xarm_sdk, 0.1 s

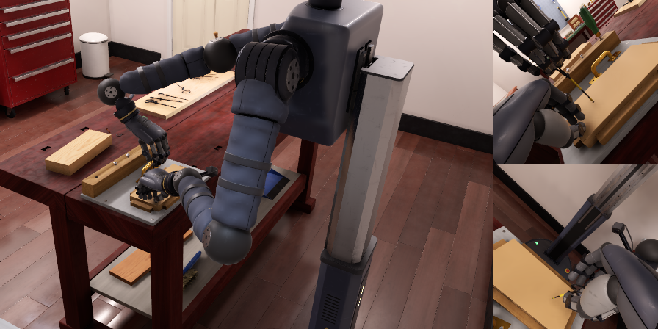R 468 49 127, -4 -4 -100, -98 -19 4, 19, tips 15 29 124, 21 64 125, 4 63 125, -12 64 122, -27 67 110. L 432 99 37, 36 -13 -92, -87 32 -38, 1, tips 15 -39 124, 21 -55 126, 4 -55 125, -12 -56 122, -28 -58 109. Base. Camera -295 1071 848, 36 -79 -50, -89 -46 7
right.set_servo_cartesian([468.0, 49.1, 127.2, 177.4, -1.9, -79.1])
right.set_gripper_position(170)
right.move_thumb(15.1, 29.1, 124.3)
right.move_index(21.0, 64.1, 125.4)
right.move_middle(4.2, 62.6, 125.1)
right.move_ring(-12.2, 64.0, 121.8)
right.move_little(-27.2, 66.7, 109.6)
left.set_servo_cartesian([431.9, 99.5, 37.1, -157.5, -0.1, -110.0])
left.set_gripper_position(10)
left.move_thumb(15.2, -39.1, 123.6)
left.move_index(20.8, -55.1, 125.5)
left.move_middle(4.2, -55.3, 125.5)
left.move_ring(-12.3, -55.8, 122.0)
left.move_little(-27.9, -57.8, 109.2)
base.move(0.0, 0.0, 0.0)

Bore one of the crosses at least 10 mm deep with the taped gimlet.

right.set_servo_cartesian([468.8, 48.4, 119.1, 177.6, -1.9, -79.0])
right.set_gripper_position(104)
right.move_thumb(15.1, 33.1, 124.3)
right.move_index(21.0, 59.1, 125.4)
right.move_middle(4.2, 57.6, 125.1)
right.move_ring(-12.2, 58.0, 121.8)
right.move_little(-27.2, 60.7, 109.6)
left.set_servo_cartesian([430.4, 100.6, 29.2, -158.2, 0.0, -110.0])
left.set_gripper_position(165)
left.move_thumb(14.6, -22.2, 126.7)
left.move_index(20.7, -55.3, 125.1)
left.move_middle(4.3, -55.4, 125.2)
base.move(-0.1, 0.0, 0.0)
